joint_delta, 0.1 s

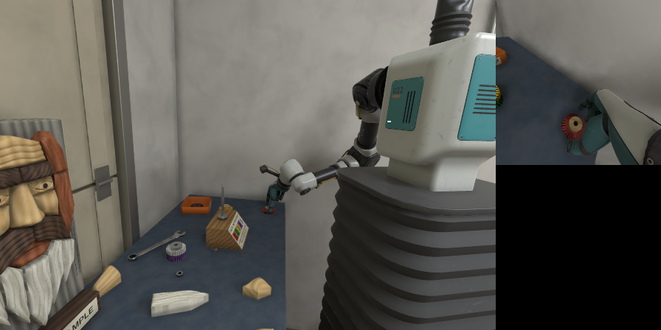R joints -36 36 118 -10 -84 125, 232 -467 871, 25 -3 -97, -12 -99 0, 42, tips 15 7 124, 15 86 126, 6 44 74, -10 40 66, -21 39 59. Torso joints 449. Base. Camera 494 480 1275, -17 -96 -23, -99 16 4

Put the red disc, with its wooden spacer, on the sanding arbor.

R508481482486514490501t500499500i500501500m500500501r500501500l500500500 B500500500
